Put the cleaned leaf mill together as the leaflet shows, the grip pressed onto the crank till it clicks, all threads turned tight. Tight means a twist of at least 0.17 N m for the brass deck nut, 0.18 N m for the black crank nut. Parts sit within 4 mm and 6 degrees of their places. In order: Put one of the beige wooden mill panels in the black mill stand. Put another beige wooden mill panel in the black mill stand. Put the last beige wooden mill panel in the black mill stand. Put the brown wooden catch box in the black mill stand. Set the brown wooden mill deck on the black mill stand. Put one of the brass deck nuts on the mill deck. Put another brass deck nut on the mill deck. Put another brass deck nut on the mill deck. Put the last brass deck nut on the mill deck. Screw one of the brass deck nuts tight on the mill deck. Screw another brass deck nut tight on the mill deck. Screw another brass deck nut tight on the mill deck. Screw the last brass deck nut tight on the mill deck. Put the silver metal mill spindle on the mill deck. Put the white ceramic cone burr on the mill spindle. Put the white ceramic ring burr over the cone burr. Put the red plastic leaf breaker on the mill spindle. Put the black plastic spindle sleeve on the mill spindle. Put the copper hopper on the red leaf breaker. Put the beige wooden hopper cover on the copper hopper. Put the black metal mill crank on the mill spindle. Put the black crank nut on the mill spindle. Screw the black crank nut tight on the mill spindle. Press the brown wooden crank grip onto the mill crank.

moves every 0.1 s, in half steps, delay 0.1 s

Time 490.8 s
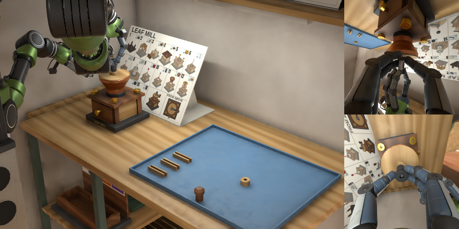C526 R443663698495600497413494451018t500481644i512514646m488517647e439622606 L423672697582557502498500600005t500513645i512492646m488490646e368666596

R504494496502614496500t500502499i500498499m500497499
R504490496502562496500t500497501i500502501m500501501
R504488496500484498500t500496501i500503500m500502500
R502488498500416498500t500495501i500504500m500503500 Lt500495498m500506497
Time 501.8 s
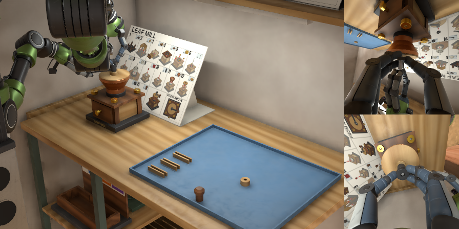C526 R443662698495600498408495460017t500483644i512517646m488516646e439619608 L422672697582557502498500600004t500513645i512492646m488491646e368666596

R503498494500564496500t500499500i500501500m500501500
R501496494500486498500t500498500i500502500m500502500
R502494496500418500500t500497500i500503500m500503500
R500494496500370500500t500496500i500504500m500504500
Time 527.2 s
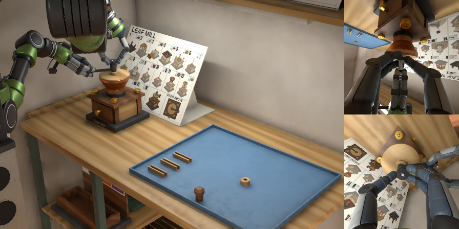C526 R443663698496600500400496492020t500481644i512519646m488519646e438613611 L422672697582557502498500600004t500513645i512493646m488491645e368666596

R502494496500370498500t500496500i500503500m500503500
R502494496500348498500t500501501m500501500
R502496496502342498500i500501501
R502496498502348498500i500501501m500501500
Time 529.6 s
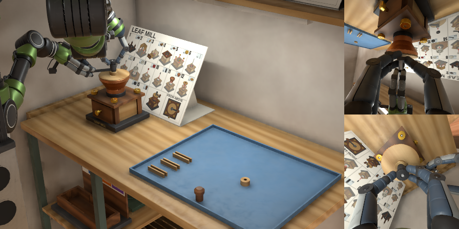C526 R443663698496600498407495463023t500480645i512518645m488521646e438620608 L422672697582557502498500600004t500513645i512492647m488491645e368666596

R502494498502342500500t500507498i500495499m500493498
R500496498504348500500t500514496i500490498m500488497
R500500500504386498500t500515494i500489497m500488497
R502502500504438498500t500515494m500490497
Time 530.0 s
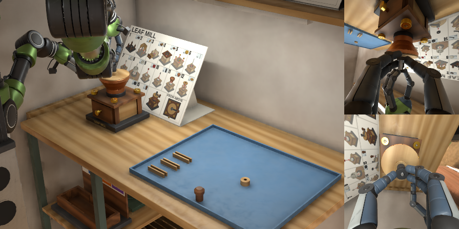C526 R443662698498600496462495408018t500482644i512516646m488517646e442630601 L422672697582557502498500600004t500512645i512492647m488490645e368666596

R502506498502516500500i500491497
R502508496500584500500 Li500505497
R502508496500632500500
R502506496500654500500
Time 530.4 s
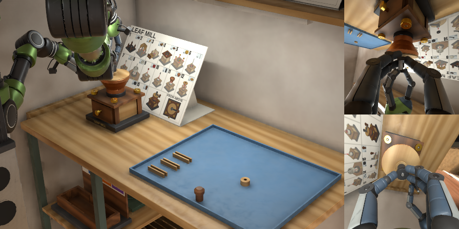C526 R443663698497600496442495419017t500483644i512516645m488517646e441628603 L422672697582557502498500600004t500513645i512493646m488491645e368666596

R502506496502662498500
R504504496502656496500t500510497i500493498m500492498
R504502496501618494500t500503499i500498499m500497499
R504498496501566494500t500499500i500501501m500500499
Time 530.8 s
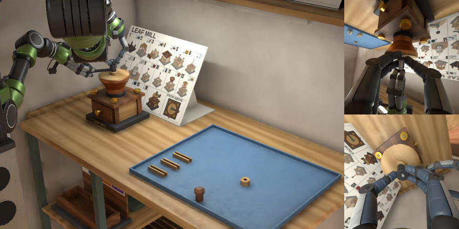C526 R443663698495600499401495485018t500482644i512514645m488519646e438615610 L422672697582557502498500600004t500513645i512493646m488491645e368666596

R502496496500488496500t500498500i500504501m500501500
R502492496500420498500t500497500i500506501m500502500
R502492498500372500500t500497500i500505500m500502500
R502494498500348500500t500498501i500498501m500501500
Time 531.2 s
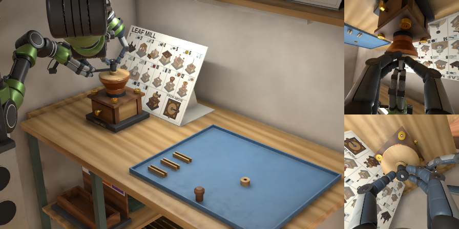C526 R442663698496600498407495463024t500479644i512519645m488521646e438620608 L422672697582557502498500600004t500513645i512493646m488491645e368666596

R502496498502342498500t500504499i500497500m500496499
R502496498504348498500t500510497i500492498m500491498
R502498498504386500500t500515494i500490496m500488496
R502500498504438500500t500514495m500491497
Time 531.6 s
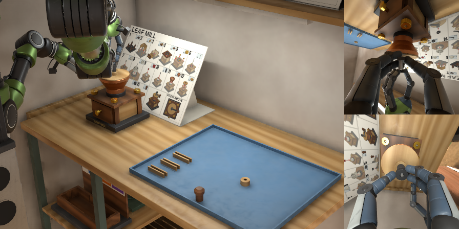C526 R443662698499600496462495408018t500482644i512516645m488517645e442630601 L422672697582557502498500600004t500513645i512493646m488491645e368666596

R502504498502516500500t500510497i500492498m500493498
R502506496500584500500t500511497i500491498m500492498
R502506496500630500500t500512496i500490497m500491497
R502506496500654500500i500491497
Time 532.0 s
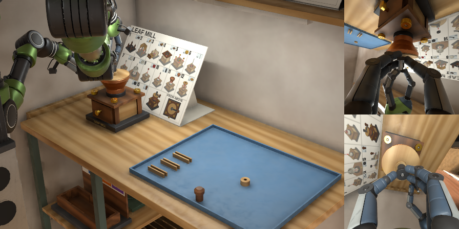C526 R443663698497600496442495419017t500482644i512514645m488518646e441628603 L422672697582557502498500600004t500513645i512493646m488491645e368666596

R500506498502662498500m500489497
R502504498502654496500t500513495i500497499m500487496
R502502496501614494500i500501501m500485495
R504498496501568494500t500510497i500498500
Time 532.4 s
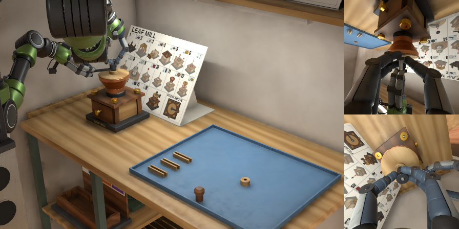C526 R443663698495600499401495485013t500484643i512508643m488520646e438615610 L422672697582557502498500600004t500513645i512492646m488492645e368666596

hold
hold
Rt500510497i500497499m500482494
hold
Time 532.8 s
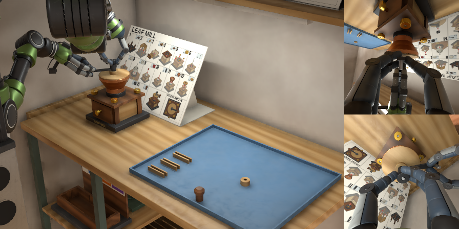C526 R443663698497600500400497497012t500484644i512507643m488520646e437613611 L422672697582557502498500600004t500513645i512492646m488491645e368666596

Rt500508497i500498499m500486496
R502498498500502500500t500503499i500499500m500495499
Rt500499500i500501500m500501500
Rt500498500i500503500m500502500
Rt500497500i500504500m500503500
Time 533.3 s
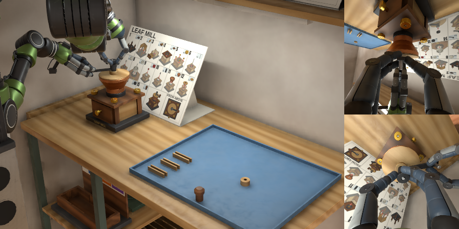C526 R443663698497600500400497498014t500483644i512507643m488522647e437612612 L423672697582557502498500600004t500513645i512492646m488491645e368666596

Rt500496500i500505500m500504499
Rt500494500i500514502m500504499
Rt500495501i500517503m500502500
Rt500496501i500518503m500499500
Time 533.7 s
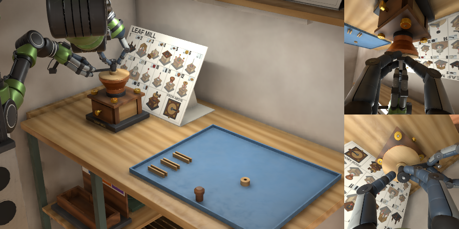C526 R443663698497600500400497498028t500477644i512519645m488526646e437612612 L422672697582557502498500600004t500513645i512492646m488491645e368666596

Rt500497501i500509502
Ri500501501
R500496496i500497500
R500492496
R500492498500496500500i500498500
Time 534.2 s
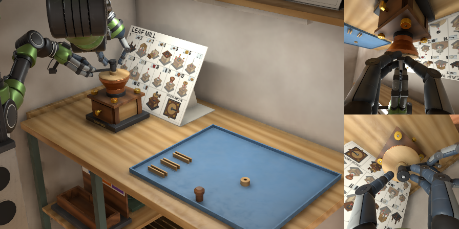C526 R443663698497600500400497498034t500475645i512526647m488525646e437612612 L422672697582557502498500600004t500513645i512492646m488491645e368666596

R500494498500490500500
R500498498500464500500
R500498498500436500500 Lt500492497i500504499
R500498498500410500500
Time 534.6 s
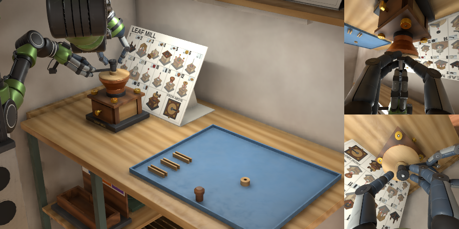C526 R443663698497600499401497488033t500475645i512525647m488525646e438615610 L422672697582557502498500600004t500513645i512492646m488491645e368666596

R500498496500400500500t500503500i500496500m500496500
R502498496502420500500t500511500i500488500m500489500
Ri500488500m500489500
R502498498t500502499i500497499m500498499
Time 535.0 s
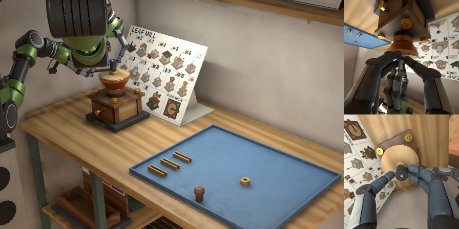C526 R443663698497600498417496445022t500480645i512518647m488519647e439624605 L422672697582557502498500600004t500512645i512492647m488491645e368666596

R500498498500494500500t500510495i500494496m500491496
R500500498500500500500t500521489i500487493m500483492
R500498498500508500500t500525487i500483492m500479491
R500496496500536500500
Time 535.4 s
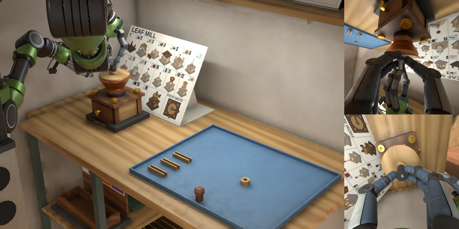C526 R443663698497600498420497441016t500483644i512514644m488519646e439624605 L422672697582557502498500600004t500512645i512492647m488491645e368666596

R500496496500568500500t500519492i500487496m500481493
R500496496502596500500t500517493i500489496m500482493
R500496496502604500500t500514495i500491497m500485495
R502496496502580498500t500505499i500498499m500495499
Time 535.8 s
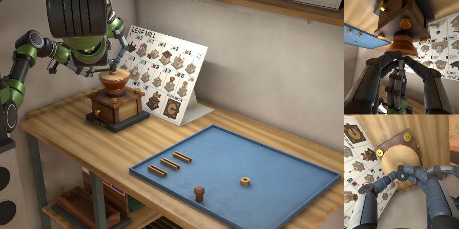C526 R443663698496600499404496471016t500483643i512512644m488519646e438617609 L422672697582557502498500600004t500513645i512492647m488491645e368666596

R502496496500546498500t500499500i500504501m500500499
R502496496500518498500t500497500i500506501m500501499
R502496498500498500500t500496500i500507501m500502499
R502498498500468500500t500496500
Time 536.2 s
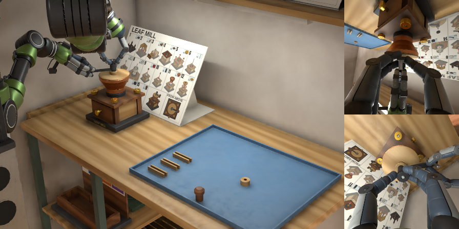C526 R443662698497600500400497496020t500481644i512514644m488522646e437612611 L422672697582557502498500600004t500513645i512492647m488491645e368666596

R500498498500436500500t500498500i500504500
R500500498500410500500i500503500
R500498498500400500500t500500502i500500502m500497501
R502498498502420500500t500502502i500500502m500490501
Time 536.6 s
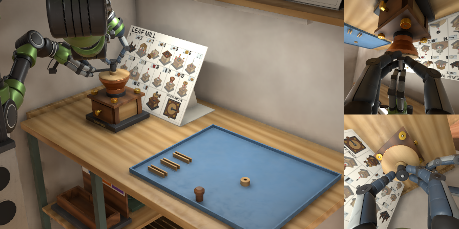C526 R443663698496600498407496465025t500479644i512518645m488523646e438621607 L422672697582557502498500600004t500513645i512492647m488491645e368666596

Rt500496502i500499502m500489501
Ri500496501m500495500
R502500498500494500500i500495500m500501499
R502500496500502500500t500506498i500496498m500493497
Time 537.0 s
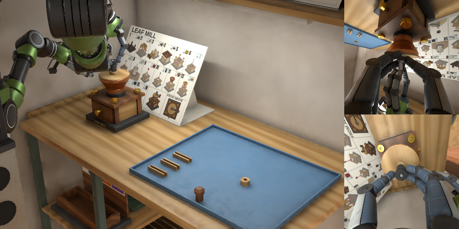C526 R443662698497600498420496440024t500476646i512516647m488518648e439625605 L423671697582557502498500600004t500513645i512492647m488491645e368666596

R502500496500510500500t500519493i500490495m500484494
R502498496500536500500t500528488i500483492m500476491
R502498496500568500500t500527487i500481491m500474489
R502498496500594500500m500473488
